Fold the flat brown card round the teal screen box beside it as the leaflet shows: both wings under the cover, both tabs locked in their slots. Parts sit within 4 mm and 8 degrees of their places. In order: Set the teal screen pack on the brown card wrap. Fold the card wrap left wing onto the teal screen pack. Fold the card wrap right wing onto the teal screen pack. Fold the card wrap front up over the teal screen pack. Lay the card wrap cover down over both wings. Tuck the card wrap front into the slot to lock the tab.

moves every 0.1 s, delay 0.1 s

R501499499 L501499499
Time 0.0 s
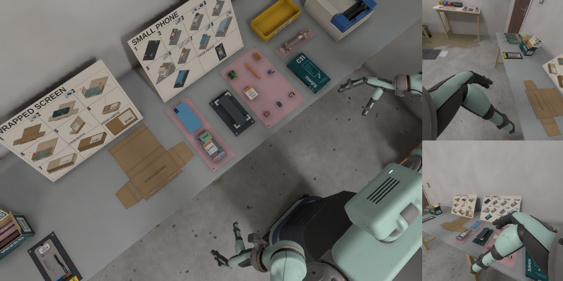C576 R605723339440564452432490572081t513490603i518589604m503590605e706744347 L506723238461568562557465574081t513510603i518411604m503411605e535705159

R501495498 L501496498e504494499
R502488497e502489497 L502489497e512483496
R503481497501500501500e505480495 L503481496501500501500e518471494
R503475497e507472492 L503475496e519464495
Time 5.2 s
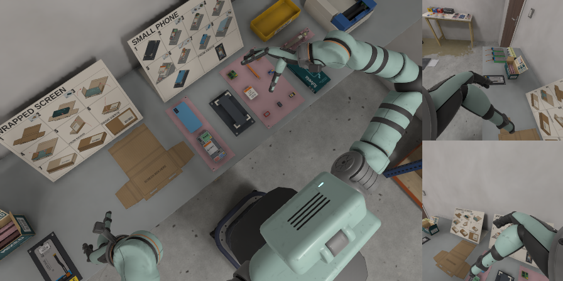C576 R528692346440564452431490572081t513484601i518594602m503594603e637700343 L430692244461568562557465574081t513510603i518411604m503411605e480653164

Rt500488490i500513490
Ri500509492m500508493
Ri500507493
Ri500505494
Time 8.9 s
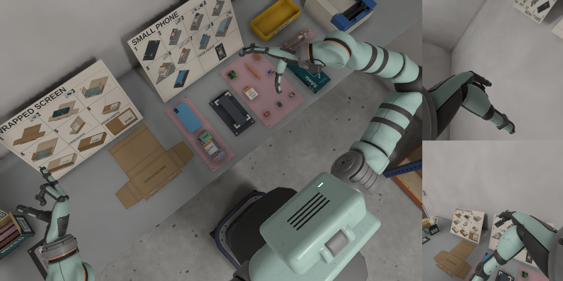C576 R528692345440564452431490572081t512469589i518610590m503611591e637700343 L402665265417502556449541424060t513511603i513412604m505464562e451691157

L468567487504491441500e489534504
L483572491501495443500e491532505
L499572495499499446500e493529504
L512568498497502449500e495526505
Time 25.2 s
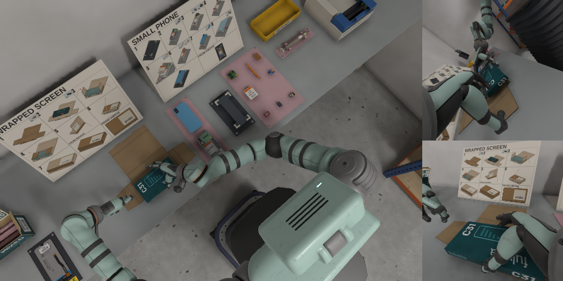C576 R447790288445571456440503580081t497498602i520605596m503591604e555767316 L418788266516598513424521438035t513494594i513428595m505464562e444751197

hold
R502498501 L503502504503500497500
L504505510506500493500
R503498501 L504507514508499490500
R503498501 L505508515509499489500
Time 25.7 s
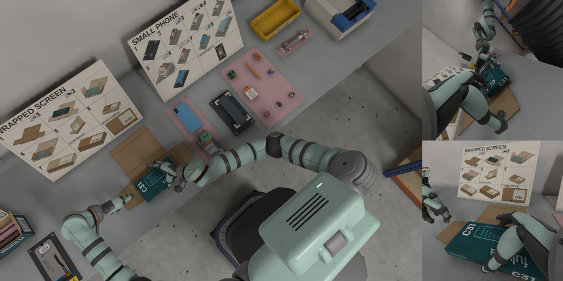C576 R447790288445571456440503580081t497498602i520605596m503591604e555767316 L419789268522596518426528439035t513494594i513428595m505464562e444752200

L505508513508500491500
R502498501 L504507510506500493500
R503498501 L504507506503499496500
L503507501
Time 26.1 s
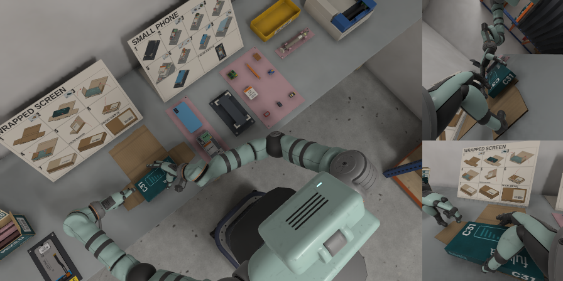C576 R448790289445571456440503580081t497498602i520605596m503591604e555767316 L421793274535589529432546443035t513494594i513428595m505464562e446753209

L502504499
Lt500501500
hold
hold
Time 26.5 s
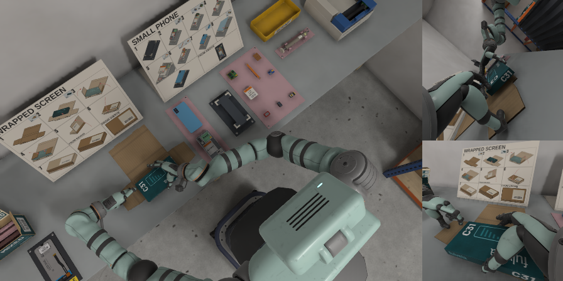C576 R448790289445571456440503580081t497498602i520605596m503591604e556767316 L421796275536588530432547443034t512492594i513428595m505464562e446753211

L503500498t501503501
L505499496
L507499494
L508500492t502503501
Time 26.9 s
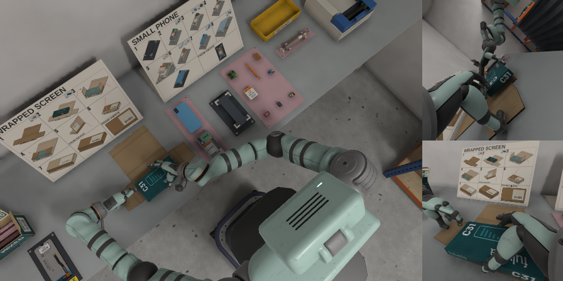C576 R448790289445571456440503580081t497498602i520605596m503591604e556767316 L422796274535589530432546443034t512493594i513428595m505464562e446754209

L508500491t502503501
L508500492t502504501
L507500493
L505500495
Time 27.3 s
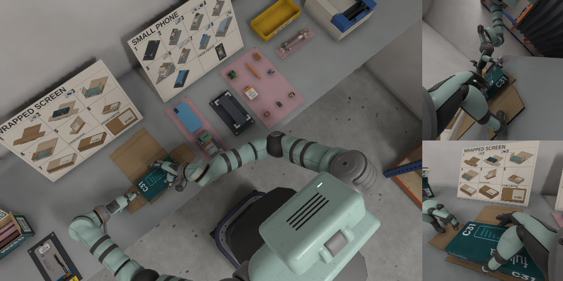C576 R448790289445571456440503580081t497498602i520605596m503591604e556767316 L425795271535589530432546443035t511494594i513428595m505464562e448757203

L503496497500500500500t503503500
L501492497499500501500
L497491497496500504500
L495493495493500508500t499499500
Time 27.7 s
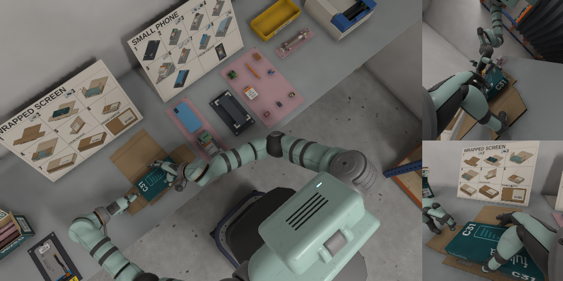C576 R448790289445571456440503580081t497498602i520605596m503591604e556767316 L424794270534590528431544442038t514496594i513428595m505464562e448757201

L494493495492500510500t499498500
L493494495492500511500
L494495495493500509500t499499500
L496495496495500506500
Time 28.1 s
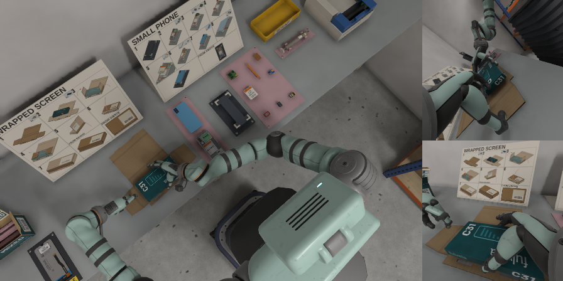C576 R448790289445571456440503580081t497498602i520605596m503591604e556767316 L420792267520596517426526438036t513494594i513428595m505464562e446754198

L498496498497500504500
hold
hold
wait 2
L503499500
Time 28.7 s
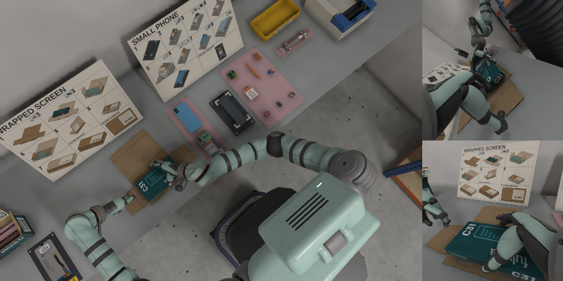C576 R448790289445571456440503580081t497498602i520605596m503591604e556767316 L419792266516598513425521437036t513494594i513428595m505464562e445753198

hold
L502498500
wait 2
R497504502500497501500 L502505501500498500500t500496496i500503496
R494509504500495501500 L503512502500496500500t500495500i500505499m500500499
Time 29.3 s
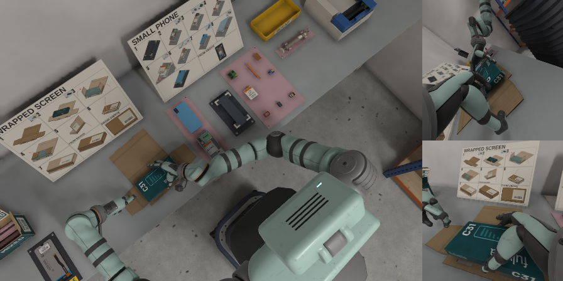C576 R448790289445571456440503580081t497498602i520605596m503591604e556767316 L420792266516598513425521437036t513494594i513428595m505464562e445753197

R496509503500497500500 L503513502500496500500t500499499i500501498m500499500
R499508501 L502511501500497500500t500497499i500502500
R501507500e499498501 L502508500t500491497i501508497m500500498
R502508500 L503506500t500498499i500501500m500501500
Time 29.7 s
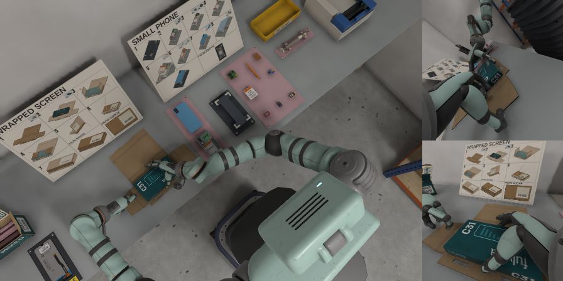C576 R446794290447571453436503577081t498498602i520605596m503590604e555766317 L420798267515598514429521433031t513491593i513431593m505463562e447756198

R501508500 L503503502t500492498i501508497m500500498
L504500504t500502499i499495500m500500501
L504500505
R500505499500500500500 L505500505t500501500i499494501
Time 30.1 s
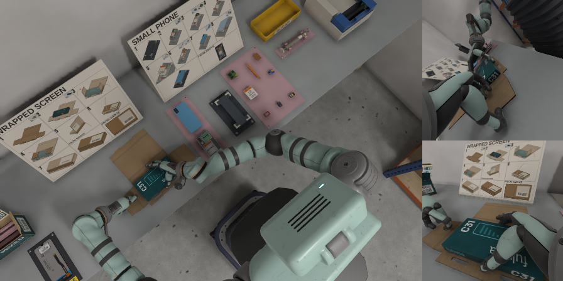C576 R446795290447571453436503577081t500498603i520605596m505591604e555766318 L421799267515598514429520433026t512489591i514437591m505463561e448757198

L505500504t501500499
Lt500499499
Rt497513501
Rt498514501 Lt500497499
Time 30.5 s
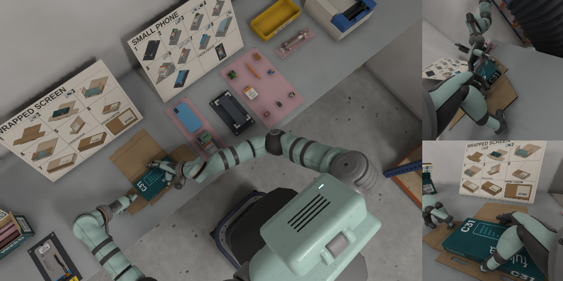C576 R446795290447571453436503576081t500497603i520605596m505590604e554765318 L421799268515598514429520433032t513492591i513431592m505463562e448757198

R501504499
R501499499 L501499501
R501495499 L499498499t500496499
R501492499 L499499498
R503492499500499500500 L500500498
R504498499
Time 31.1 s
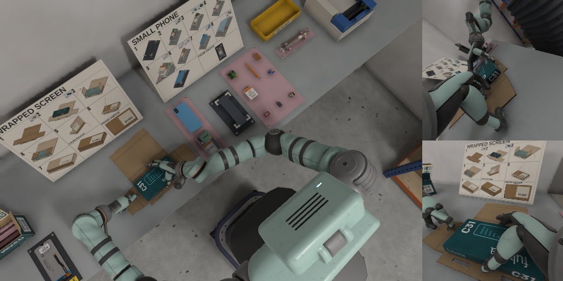C576 R446794290447571453436503577081t498498602i520605596m503590604e555766318 L420800268515598514429521433028t513489590i513431592m505463562e447757198

R502504499500499501500 Lt500501500
R501507500
R501506500 Lt501502501
R501506500 L502499501t501502501
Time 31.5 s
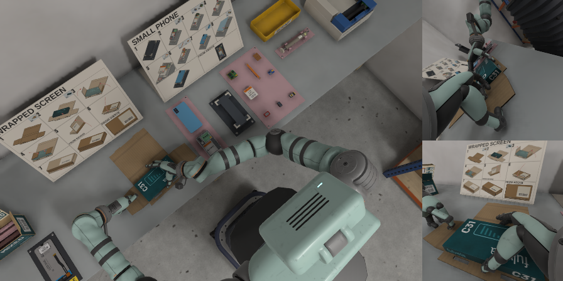C576 R446795290447570452435502576081t498498602i520605596m503590604e555766318 L420800268515598514429521433028t512488590i513431592m505463562e447757198

L503499502t501502501
L504500503t500502500
L504500504
R500505499500501500500
